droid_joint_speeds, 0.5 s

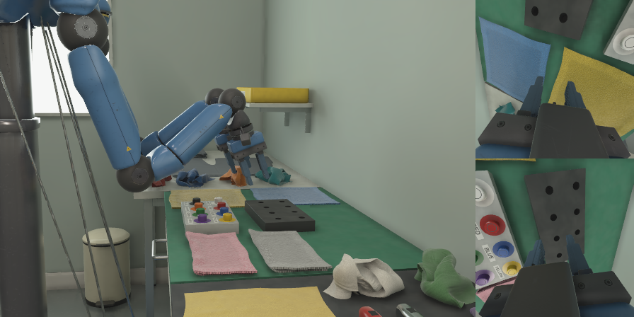R joints -11 13 118 -4 -111 -81, 530 -145 924, 34 0 -94, 94 0 34, 40. L joints -25 17 111 -9 -109 -70, 531 41 924, 35 0 -94, -94 1 -35, 40. Torso joints 639. Base. Camera 142 -1403 1181, 25 96 -15, 97 -25 1

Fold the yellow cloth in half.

[0.01, 0.00, 0.01, 0.01, 0.00, -0.01, 0.58, -0.01, 0.00, 0.00, -0.01, 0.00, 0.00, 0.58, 0.000, 0.006, 0.135, 0.029]
